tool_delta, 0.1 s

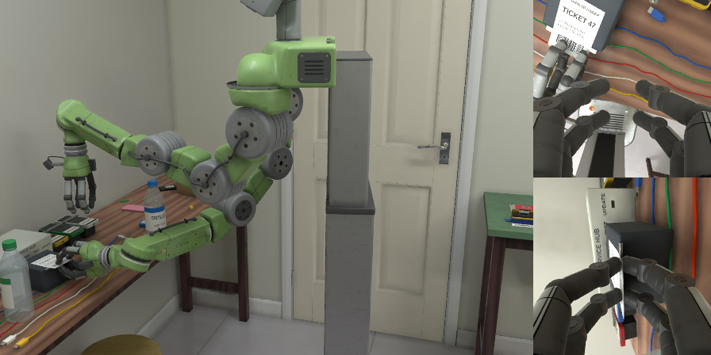R -548 634 1383, -87 26 42, 23 97 -11, 0, tips 18 -7 146, 18 5 146, -18 5 146, -18 -6 146. L -519 507 1471, 0 100 0, 1 0 100, 24, tips 18 20 146, 18 -20 146, -18 -20 146, -18 20 146. Base. Camera 704, 0 28 96, 100 1 0

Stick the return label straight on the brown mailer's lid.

R501482491500500500500t500509495i500484492m500486493r500517492 L511512485500504501499t500501500i500500500m500500500r500501500 B500500500
